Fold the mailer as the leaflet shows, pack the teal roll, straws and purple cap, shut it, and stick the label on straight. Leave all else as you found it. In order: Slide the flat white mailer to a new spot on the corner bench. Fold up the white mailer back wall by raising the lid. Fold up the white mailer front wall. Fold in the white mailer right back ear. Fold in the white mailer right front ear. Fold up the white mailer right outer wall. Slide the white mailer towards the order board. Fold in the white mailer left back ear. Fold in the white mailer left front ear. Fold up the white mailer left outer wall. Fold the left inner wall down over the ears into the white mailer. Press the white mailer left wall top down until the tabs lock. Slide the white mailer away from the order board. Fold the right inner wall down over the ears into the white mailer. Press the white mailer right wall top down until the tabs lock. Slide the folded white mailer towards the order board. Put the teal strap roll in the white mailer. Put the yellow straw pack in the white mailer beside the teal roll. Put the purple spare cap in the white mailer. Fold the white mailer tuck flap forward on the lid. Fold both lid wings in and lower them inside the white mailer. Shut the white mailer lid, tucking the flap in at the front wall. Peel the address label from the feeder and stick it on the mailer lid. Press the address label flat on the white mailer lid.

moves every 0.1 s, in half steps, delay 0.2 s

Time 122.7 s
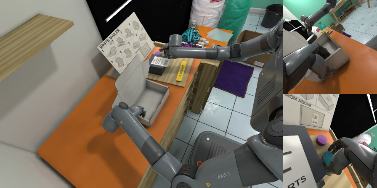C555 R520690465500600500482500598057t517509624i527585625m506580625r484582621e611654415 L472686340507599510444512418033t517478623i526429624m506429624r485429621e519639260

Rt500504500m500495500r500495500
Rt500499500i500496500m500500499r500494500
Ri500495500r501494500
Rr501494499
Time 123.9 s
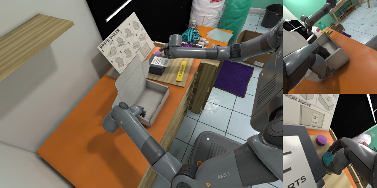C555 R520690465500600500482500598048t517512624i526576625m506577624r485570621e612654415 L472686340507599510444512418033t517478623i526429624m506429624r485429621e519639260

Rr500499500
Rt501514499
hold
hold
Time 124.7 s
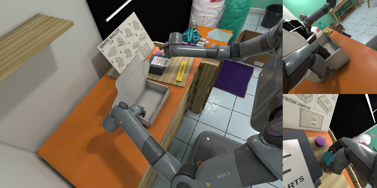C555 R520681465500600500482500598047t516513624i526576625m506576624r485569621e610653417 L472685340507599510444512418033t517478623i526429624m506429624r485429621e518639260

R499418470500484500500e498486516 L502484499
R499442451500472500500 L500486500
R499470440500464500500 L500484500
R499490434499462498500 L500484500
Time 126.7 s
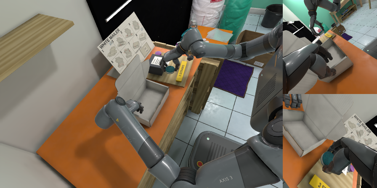C555 R517663403500600500401500512047t518513623i526576625m506576624r485569621e620654418 L471669337506599510445512417033t517478623i526429624m506429624r485429621e517635256

R478506463498464501500 L495492487
R477506464498462501500t500514499 L495494487500498500500
R477506464500462500500 L495494487500498500500
R477506466500462500500 L495494489500498500500
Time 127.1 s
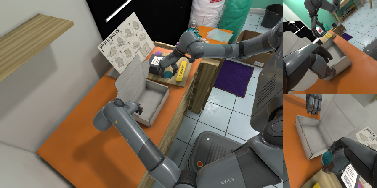C555 R512664394500600500401500484047t517513623i526576625m506576624r485569621e616652419 L469668334506599510446512417033t517478623i526429624m506429624r485429621e517634254

R477506466498462501500 L495494489500498500500
R479506465498462501500 L497492488500498500500
R479506465500462500500 L497492486500498500500
R477506466500462500500 L495492487500498500500
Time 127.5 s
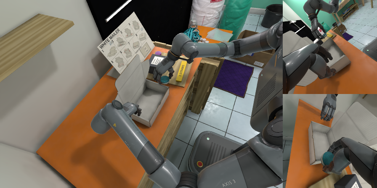C555 R507666387500600500410500456047t516513624i526576625m506576624r485569621e609650420 L468667332506599510447512416033t517478623i526429624m506429624r485429621e517634253

R477506466500464500500 L495494487500498500500
R477508466500464500500 L495494487500498500500
R477506466498462501500 L495494487500498500500
R477506464498462501500 L495494487500496500500
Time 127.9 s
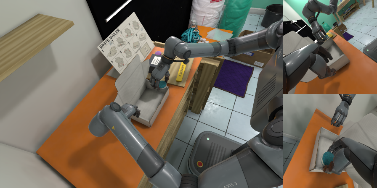C555 R502667379500600501426500433047t516513624i526576625m506576624r485569621e600646419 L467665329506599510449512415033t517478623i526429624m506429624r485429621e517633251

R477506464500462500500 L495494487
R478506468500466500500 L495494489
R488504481500478500500 L497496493
R497500493
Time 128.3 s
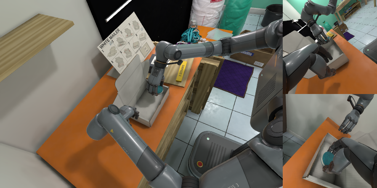C555 R497669372500600500447500415047t516513624i526576625m506576624r485569621e591642417 L466664326506599511450512414033t517478623i526429624m506429624r485429621e518632250

L503498501
hold
hold
hold
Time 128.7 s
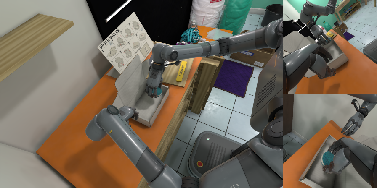C555 R497669371500600500451500413047t516513624i526576625m506576624r485569621e589642416 L466664326506599510450512414033t517478623i526429624m506429624r485429621e518632250

R499532503
R500562504
R502574504
R501570502
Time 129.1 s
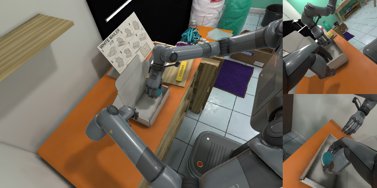C555 R497675371500600500450500413047t516513624i526576625m506576624r485569621e591644416 L466664326506599511450512414033t517478623i526429624m506429624r485429621e518632250

R500562500
R500552500
R501538502500500500500
R501528502
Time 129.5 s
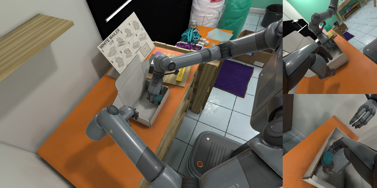C555 R497689372500600500450500413047t516513624i526576625m506576624r485569621e592647413 L466664326506599510450512414033t517478623i526429624m506429624r485429621e518632250

R500514500
hold
hold
Rt501507500i500495500m500498500
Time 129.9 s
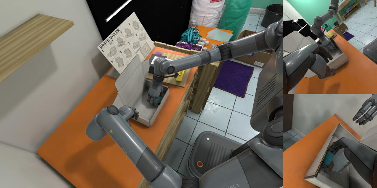C555 R497692372500600500450500413047t516512624i526576625m506576624r485569621e593648412 L466664326506599510450512414033t517478623i526429624m506429624r485429621e518632250

Rt500501500i500500501m500499500
Rt500499500i500501500m500501500r500501500
Rt500499500i500502500m500502500r500502500
Rt500499500i500503500m500503500r500503500
Rt500498500i500503500m500503500r500504500
Rt500493500i501511500m500509500r499512500
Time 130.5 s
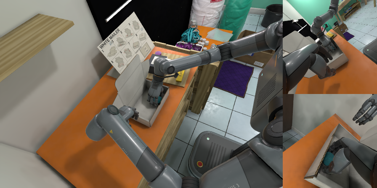C555 R497692372500600500450500413051t516510624i526577625m506578625r485571621e593648412 L466664326506599510450512414033t517478623i526429624m506429624r485429621e518632250

Rt501495500i501512499r499514500
Rt501498500i501511499r499512500
Ri500504500
Rt500501500i500498500m500502500
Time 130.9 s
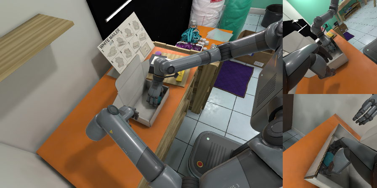C555 R497692372500600500450500413066t517505624i527589624m506586624r484585621e593648412 L466664326506599511450512414033t517478623i526429624m506429624r485429621e518632250

Rt500501500
hold
hold
R500458500
R500416500
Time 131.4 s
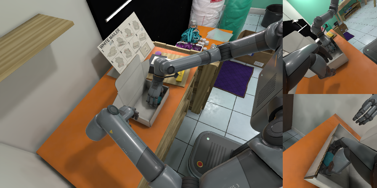C555 R497692372500600500450500413064t517506624i527587624m506587624r484587621e593648412 L466664326506599511450512414033t517478623i526429624m506429624r485429621e518632250

R501398502
R505402507499504498500
R514418523499514498500
R525440540500524496500
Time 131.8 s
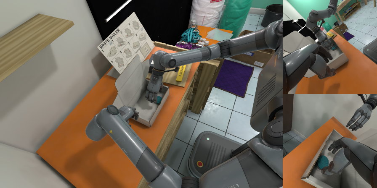C555 R497676372500600500450500413065t517506624i527587624m506587624r484587621e591643416 L466664326506599511450512414033t517478623i526429624m506429624r485429621e518632250

R532468552500532496500
R536486556500534496500
R537494558500536494500
R536494556500536494500
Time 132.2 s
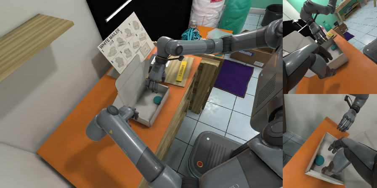C555 R502665381502600500434501425065t517506624i527587624m506588624r484588621e599643422 L466664326506599511450512414033t517478623i526429624m506429624r485429621e518632250

R536496556500536496500e550512512
R536496556502534495500e549510510 Le498494496
R538494556502534495500
R537494554500536496500
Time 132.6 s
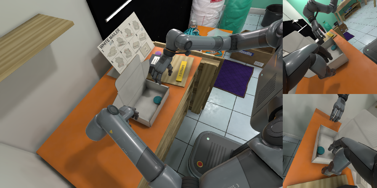C555 R511664393506600499417504445065t517506624i527587624m506588624r484588621e610645425 L466664326506599511450512414033t517478623i526429624m506429624r485429621e517632249

R536496550500536494500
R535498548501536493500
R535498544501534493500
R536498541500534494500
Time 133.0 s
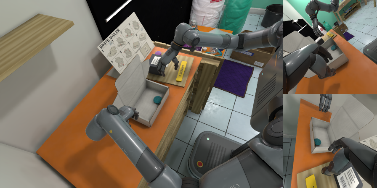C555 R519662405509600497405508469065t517506624i527587624m506588624r484588621e620646427 L466664326506599511450512414033t517478623i526429624m506429624r485429621e517632249

R538498540500536494500
R538500540501536493500
R538500539501534493500
R536498539500534494500
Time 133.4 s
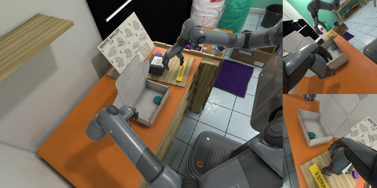C555 R527662414512599494401512496065t517506624i527587624m506588624r484588621e628646427 L466664326506599511450512414033t517478623i526429624m506429624r485429621e517632249

R536500539499534492500
R535504538501534493500
R532526530503530497500
R525546524505522502500
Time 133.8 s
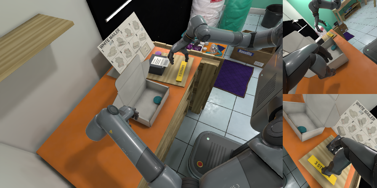C555 R535662422515598490404517521065t517506624i527587624m506588624r484588621e635647426 L466664326506599511450512414033t517478623i526429624m506429624r485429621e517632249

R513536512503510503500
R505514502
R500502500
hold
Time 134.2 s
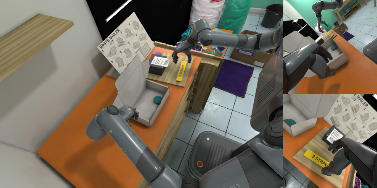C555 R540669426513599490407516534065t517506624i527587624m506588624r484588621e641648424 L466664326506599511450512414033t517478623i526429624m506429624r485429621e517632249

R500504500t500502500i500497500m500497500r500498500
R501528502508502508500m500499500r500497500
R503556503514502518500t500507500i500495500m500498500
R504566500512500519500t500499500i500499500m500499500
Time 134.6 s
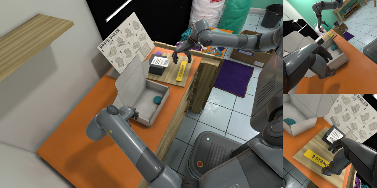C555 R539670426512599491407515534062t517507624i527586624m506586624r484587621e643649423 L466664326506599510450512414033t517478623i526429624m506429624r485429621e517632249

R504562498510500513500t500504500i500497500m500497500
R502552499t500499500i500501500m500499500
R500544500503500503500
R500536500
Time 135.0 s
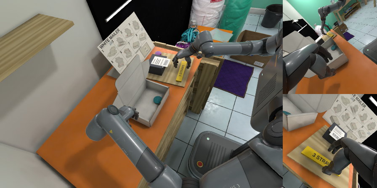C555 R540683427501600499407502536056t517510624i527582624m506584624r484585621e651652416 L466664326506599511450512414033t517478623i526429624m506429624r485429621e517632249

R502528499
R502516499
hold
hold
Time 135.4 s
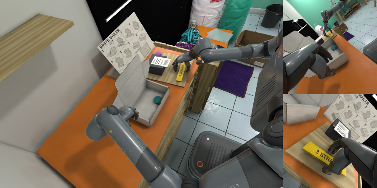C555 R540690427501600500407501536058t517510624i527584624m506584624r484585621e652653414 L466664326506599510450512414033t517478623i526429624m506429624r485429621e517632249

Rt500502500i500496501m500497501r500497500
Rt500504500i499494501m500495501r500495500
Rt500504500m500495500
Rt500504500i500495500m500494500r500495500
Rt500504500i499494500m500494500r500495500
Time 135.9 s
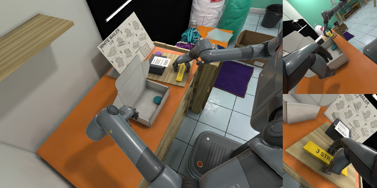C555 R539690427500600500407500536053t517512624i527580625m506582625r484581621e652653414 L466664326506599510450512414033t517478623i526429624m506429624r485429621e517632249

Rt500504500m500495500r500494500
Rt500504500i499493500m500494500r501494499
Rt500504500i499492500m500494500r501494499
Rt500504500i499492499m500494500r500494500
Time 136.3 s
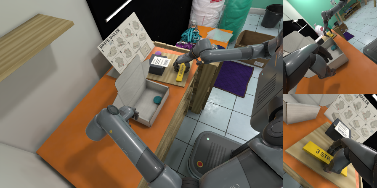C555 R539690427500600500407500536043t517516624i526577625m506575625r485575621e652653414 L466664326506599511450512414033t517478623i526429624m506429624r485429621e517632249

Rt500505500i499491499m500494500
Rt499500500i499492499m500497500r500495500
R503502501500500500500t500501500i500498500r500499500
Rt500507499i500497499m500498499r500499500
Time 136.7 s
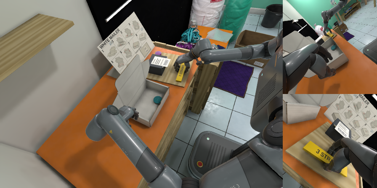C555 R539690427500600500407500536033t517519624i526569625m506569625r485569621e652653414 L466664326506599511450512414033t517478623i526429624m506429624r485429621e517632249

Rt501513498i500495499m500497499r500499500
Rt501516497i499493498m500496498r500498499
R500502500
Rt501515497i499491498m500494498
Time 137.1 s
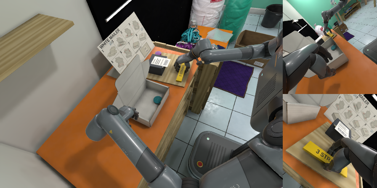C555 R540690427500600500407500536031t517520624i525568625m506568625r486568621e652653414 L466664326506599511450512414033t517478623i526429624m506429624r485429621e517632249

hold
hold
R501460502496500495500
R499418503494500492500
R494396500494500490500
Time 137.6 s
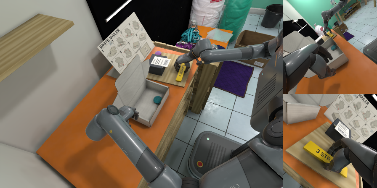C555 R540690427501600499407501536031t517521624i525568625m506568625r486568621e651652415 L466664326506599511450512414033t517478623i526429624m506429624r485429621e517632249

R491400493494500490500
R475414476496502495500
R458436457499504498500
R443464439503506503500
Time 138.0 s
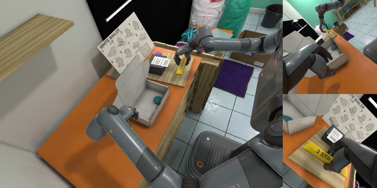C555 R538669426507600495407508536030t517521624i525568625m506568625r486568621e641649423 L466664326506599510450512414033t517478623i526429624m506429624r485429621e517632249

R434486430505506507500
R433500426505506507500
R431504427505506507500
R430506429505506507500
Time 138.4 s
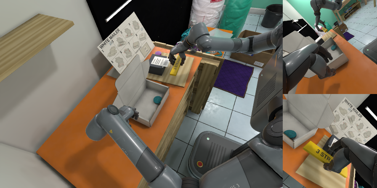C555 R526662413504600497408505540030t517521624i525568625m506568625r486568621e625651422 L466664326506599510450512414033t517478623i526429624m506429624r485429621e517632249

R430506429502504506500
R430508429502504504500
R429512432501504502500
R427512433500504500500
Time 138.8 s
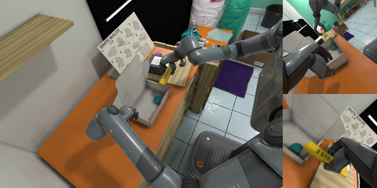C555 R510664397501600500410501544030t517521624i525568625m506568625r486568621e607652416 L466664326506599510450512414033t517478623i526429624m506429624r485429621e517632249

R427512433500504500500
R427512433499504503500
R428512435499504503500
R430512434501504502500e432464465
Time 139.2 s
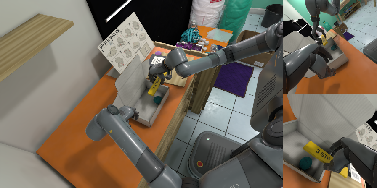C555 R494666383501600500412501547030t517521624i525568625m506568625r486568621e591650406 L466664326506599510450512414033t517478623i526429624m506429624r485429621e517632249

R433510437501504502500e430448483
R459506463e456462494
hold
R501500502
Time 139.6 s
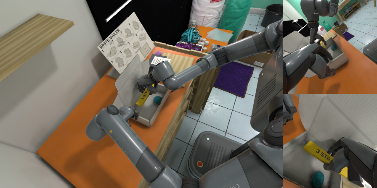C555 R479669369501600501413500549030t517521624i525568625m506568625r486568621e577642401 L466664326506599510450512414033t517478623i526429624m506429624r485429621e517632249

hold
R501504502
R500530500e502496514
R500558500e507498517
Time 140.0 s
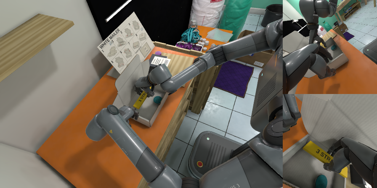C555 R479669369500600500413500549030t517521624i525568625m506568625r486568621e577642401 L466664326506599510450512414033t517478623i526429624m506429624r485429621e517632249

R502572504e510508504
R503572503e513516495
R502562499e510514494
R501552497
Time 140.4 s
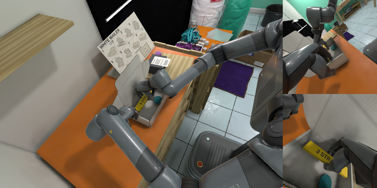C555 R479681369500600500413500549030t517521624i525568625m506568625r486568621e579643402 L466664326506599510450512414033t517478623i526429624m506429624r485429621e517632249

R502538499
R503528501
R501514502
hold
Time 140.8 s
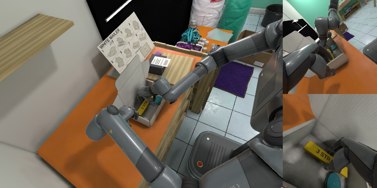C555 R479692369500600500413500549030t517521624i525568625m506568625r486568621e581645401 L466664326506599511450512414033t517478623i526429624m506429624r485429621e517632249

hold
hold
Rt500511498i500494499m500497500r500499500
Rt500504500i500498500m500499500r500499500
Rt500499500i500501500m500501500r500501500
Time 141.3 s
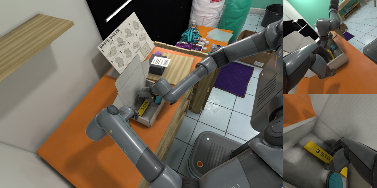C555 R479692369500600500413500549030t517521624i525568625m506568625r486568621e581645401 L466664326506599511450512414033t517478623i526429624m506429624r485429621e517632249

Rt500499500i500501500r500501500
Rt500499500i500502500m500502500r500502500
Rt500498500i500503500m500503500r500503500
Rt500495500i501508500m500507500r499507500
Rt500493500i501511500m500508500r499508500
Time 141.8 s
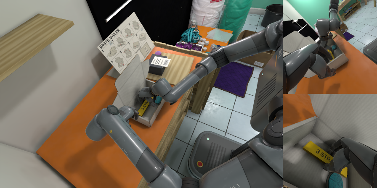C555 R479692369500600500413500549035t517518624i526570625m506570625r485570621e581645401 L466664326506599511450512414033t517478623i526429624m506429624r485429621e517632249

Rt500493499i501511499
Ri501508499m500504499
Rt500501500i500504500m500503500
Rt500504500i500498500m500503500
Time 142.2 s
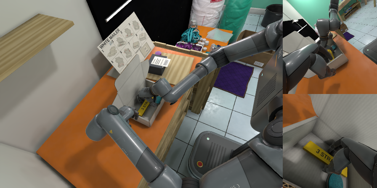C555 R479693369500600500413500549051t517511623i527581624m506577624r485578621e581645401 L466664326506599511450512414033t517478623i526429624m506429624r485429621e517632249

Ri500499500
Rt500508500i500496500m500498500
Rt501512499i500494500m500496500
R500494500t501514499i499493500m500495500
R500460500i500494500
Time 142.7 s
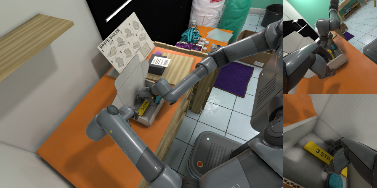C555 R479693369500600500413500549043t517518623i526578624m506577624r485578621e581645401 L466664326506599511450512414033t517478623i526429624m506429624r485429621e517632249

R498420501t499492500i500502500m500502500
R500400500t499488501i500503500m500503500
R503416501t499489500i500504500e484476513
R503458501t500496500i500501500
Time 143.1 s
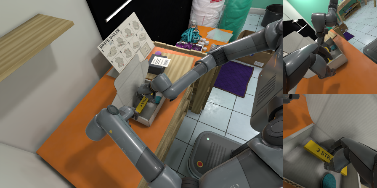C555 R479679369500600500413500549042t517518623i526577624m506577624r485578621e579643403 L466664326506599510450512414033t517478623i526429624m506429624r485429621e517632249

Rt500501500
hold
R500498500
R502488499 L499500498
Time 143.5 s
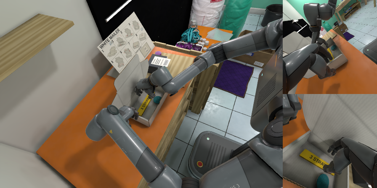C555 R479673369500600500413500549046t517515623i526578624m506578624r485578621e578641404 L466664326506599510450512414033t517478623i526429624m506429624r485429621e517632249

R509478505500498500500
R528464525500492500500
R549458547500486500500
R566470561500484500500 L501500502
